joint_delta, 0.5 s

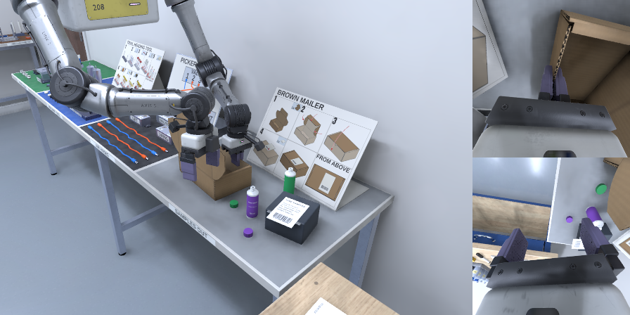R joints 44 6 -49 64 29 -91 21, 594 -73 206, 9 -7 -99, -30 95 -10, 94. L joints 14 15 -30 79 19 -85 20, 449 187 64, 0 0 -100, -9 -100 0, 2. Torso joints 608. Base. Camera 1241 -540 688, -64 59 -49, 67 74 0

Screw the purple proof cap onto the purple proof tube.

L508500458505507501430498
